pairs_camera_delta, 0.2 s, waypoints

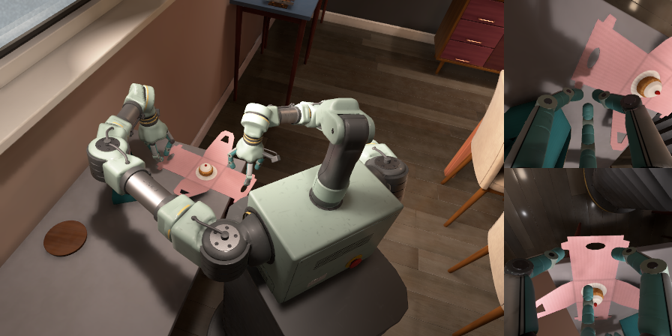R -21 11 1196, -15 66 73, -82 33 -47, 80, tips 0 -48 146, 41 24 146, -42 24 147. L -315 -46 1218, 7 68 73, 85 -42 32, 16, tips 0 16 146, 14 -8 147, -14 -8 146. Base. Camera 1751, 8 -66 -75

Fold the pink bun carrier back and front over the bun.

R: position x=+12 y=+33 z=+12 rotation rx=+0.8 ry=+4.8 rz=+3.8 grip=-1 thumb thumb_x=+0 thumb_y=+0 thumb_z=+0 index index_x=+0 index_y=+0 index_z=+0 middle middle_x=+0 middle_y=+0 middle_z=+0 | L: position x=-16 y=+5 z=+33 rotation rx=-2.3 ry=-1.3 rz=-2.4 grip=+1 thumb thumb_x=+0 thumb_y=+0 thumb_z=+1 index index_x=+0 index_y=+0 index_z=+0 middle middle_x=+1 middle_y=+0 middle_z=+0 | base forward=+0 left=+0 turn_left=+0.0
